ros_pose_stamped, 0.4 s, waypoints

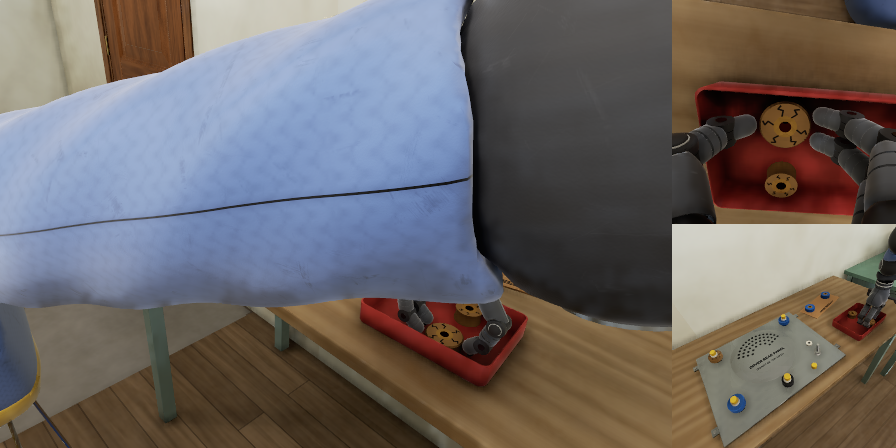R 646 -474 17, 1 -1 -100, -17 99 -1, 59, tips 0 -41 170, 15 40 169, -15 40 169. Base. Camera 140 -768 466, 60 66 -45, 76 -65 6
pose: {position: {x: 0.6464, y: -0.4741, z: 0.0169}, orientation: {x: -0.086, y: 0.996, z: -0.004, w: 0.005}}
gripper: {position: 0.0589}
thumb: {thumb_x: 0.0000, thumb_y: -0.0413, thumb_z: 0.1695}
index: {index_x: 0.0152, index_y: 0.0398, index_z: 0.1691}
middle: {middle_x: -0.0152, middle_y: 0.0405, middle_z: 0.1690}
base: {forward: 0.0000, left: 0.0000, turn_left: 0.000}

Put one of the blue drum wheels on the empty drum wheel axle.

pose: {position: {x: 0.6688, y: -0.4609, z: 0.0572}, orientation: {x: -0.084, y: 0.996, z: -0.003, w: 0.006}}
gripper: {position: 0.0600}
thumb: {thumb_x: 0.0000, thumb_y: -0.0420, thumb_z: 0.1678}
index: {index_x: 0.0152, index_y: 0.0400, index_z: 0.1690}
middle: {middle_x: -0.0152, middle_y: 0.0398, middle_z: 0.1685}
base: {forward: 0.0001, left: 0.0000, turn_left: 0.001}
